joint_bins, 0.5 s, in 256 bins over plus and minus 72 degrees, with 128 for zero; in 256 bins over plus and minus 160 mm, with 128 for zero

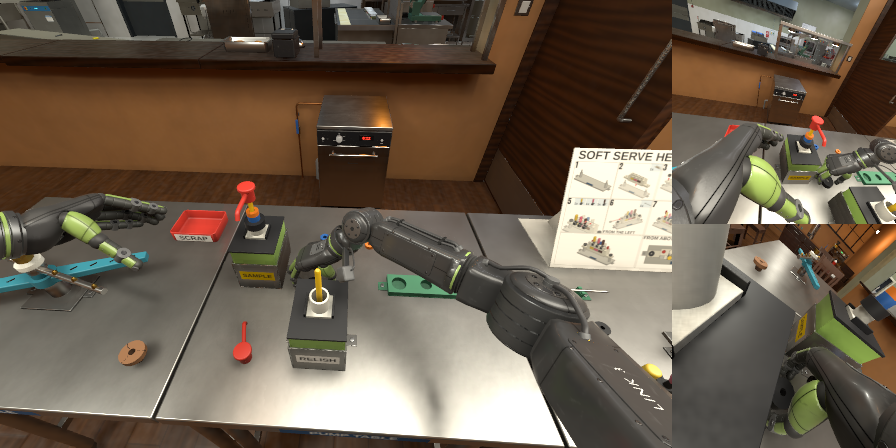R joints 68 0 -83 59 91 -55 -41, 486 141 868, -1 -1 -100, -2 100 -1, 58, tips 15 11 124, 23 83 125, 6 83 125, -10 40 66, -21 39 60. L joints 89 116 -87 125 118 -36 33, 363 374 1115, 25 -73 -64, -94 -33 0, 96, tips 15 12 123, 21 -106 124, 4 -106 125, -13 -107 122, -28 -104 102. Torso joints 462. Base. Head 11 43. Camera 104 19 1436, 72 13 -68, 18 -98 0

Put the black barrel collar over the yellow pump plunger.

128 128 129 127 129 128 127 127 128 132 128 128 124 128 128 124 128 128 128 128 128 128 128 128 128 128 128 128 128 128 255 128 128 128 128 128 128 128 128 128 128 128 128 128 128 128 128 128 128 128 128 128
